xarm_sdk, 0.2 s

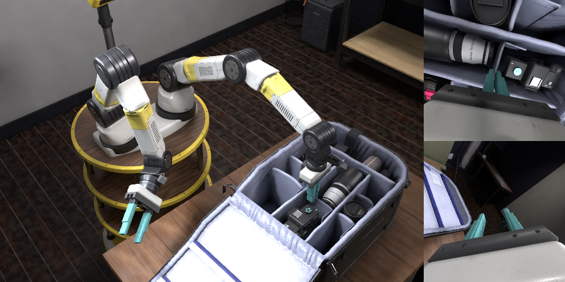R 552 -367 241, 55 -79 -28, -29 -49 82, 50. L 779 188 190, 4 0 -100, 11 -99 0, 6. Camera 1351 -655 1333, -59 45 -67, 63 77 -4
right.set_servo_cartesian([552.3, -366.6, 240.6, 108.6, -29.8, 25.6])
right.set_gripper_position(386)
left.set_servo_cartesian([779.3, 188.4, 190.4, 180.0, -2.2, 6.6])
left.set_gripper_position(48)

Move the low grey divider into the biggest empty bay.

right.set_servo_cartesian([552.2, -366.7, 240.6, 108.7, -29.8, 25.5])
left.set_servo_cartesian([779.3, 188.2, 191.5, 179.9, -2.2, 6.4])
left.set_gripper_position(0)
